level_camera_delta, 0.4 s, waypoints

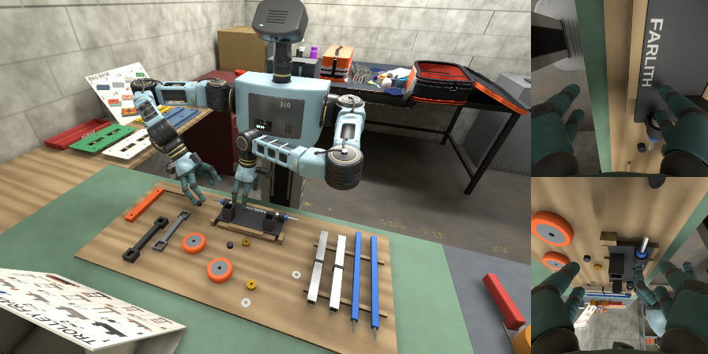R -179 524 652, 55 81 -22, 30 5 95, 96, tips 19 -56 131, 19 56 131, -19 56 132, -19 -56 132. L -59 595 714, -8 100 -2, -31 -5 -95, 96, tips 18 56 131, 19 -56 131, -19 -56 131, -19 56 131. Base. Camera 652, 1 58 81, 100 -3 0

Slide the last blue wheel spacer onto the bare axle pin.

R497495441501493572501t500500501i500500500m500500500r500500500 L500500500500500500501t500500500i500500500m500500500r500500501 B500500500
